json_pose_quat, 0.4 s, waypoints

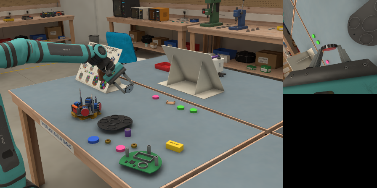R 653 63 178, 56 -29 -78, -76 19 -62, 49. Base. Camera -100 -1189 670, 52 78 -34, 82 -56 -4
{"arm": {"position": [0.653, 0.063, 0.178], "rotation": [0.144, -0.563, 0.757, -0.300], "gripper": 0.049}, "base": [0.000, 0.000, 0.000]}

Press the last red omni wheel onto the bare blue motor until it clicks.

{"arm": {"position": [0.553, 0.207, 0.177], "rotation": [-0.005, -0.723, 0.616, -0.313], "gripper": 0.039}}
